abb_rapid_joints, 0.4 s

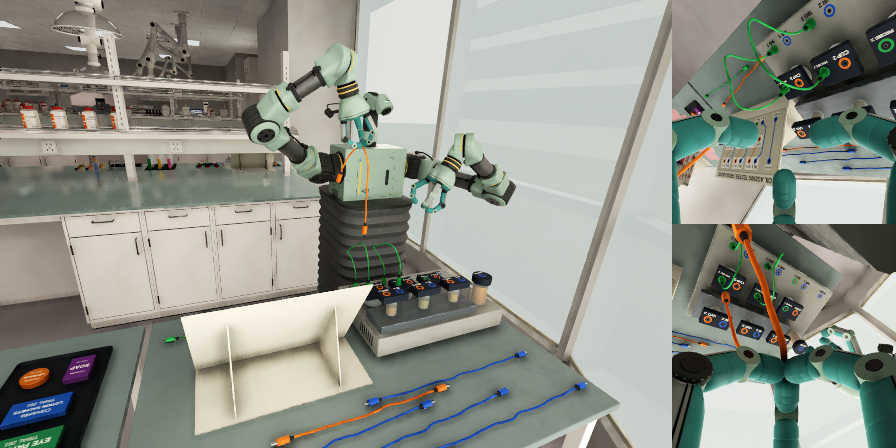R joints 128 48 -75 102 -90 130 114, 347 -186 556, 0 35 -94, -2 94 35, 0, tips 0 -8 133, 7 5 133, -5 5 133. L joints 79 28 -49 118 -116 114 138, 397 14 365, -5 -54 -84, 7 84 -54, 40, tips 0 28 133, 24 -14 133, -24 -14 133. Torso joints 416. Base. Camera 1248 -634 658, -87 36 -33, 37 93 4
T_ROB_R: MoveAbsJ [128.3,48.1,-75.0,102.3,-89.9,130.1,114.5], vmax, fine, tool0;
T_ROB_R: g_MoveTo 0.0;
T_ROB_R: Set_thumb [0.0,-8.1,133.0];
T_ROB_R: Set_index [7.3,4.5,132.9];
T_ROB_R: Set_middle [-5.3,5.3,132.5];
T_ROB_L: MoveAbsJ [79.4,27.5,-49.3,118.0,-116.0,113.9,138.3], vmax, fine, tool0;
T_ROB_L: g_MoveTo 40.3;
T_ROB_L: Set_thumb [0.0,28.3,132.7];
T_ROB_L: Set_index [24.3,-14.0,132.6];
T_ROB_L: Set_middle [-24.4,-13.8,132.8];
Set_torso [416.1];
Set_base [0.0,0.0,0.0];

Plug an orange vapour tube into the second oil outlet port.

T_ROB_R: MoveAbsJ [125.1,36.8,-69.6,104.7,-85.1,116.2,138.3], vmax, fine, tool0;
T_ROB_R: g_MoveTo 12.4;
T_ROB_R: Set_thumb [0.0,8.8,118.5];
T_ROB_R: Set_index [-14.9,-8.7,110.2];
T_ROB_R: Set_middle [14.7,-8.1,110.3];
T_ROB_L: MoveAbsJ [79.3,27.5,-49.2,118.0,-116.0,113.9,138.3], vmax, fine, tool0;
T_ROB_L: g_MoveTo 40.0;
T_ROB_L: Set_thumb [0.0,28.2,132.7];
T_ROB_L: Set_index [24.5,-14.0,132.6];
T_ROB_L: Set_middle [-23.8,-13.5,132.7];
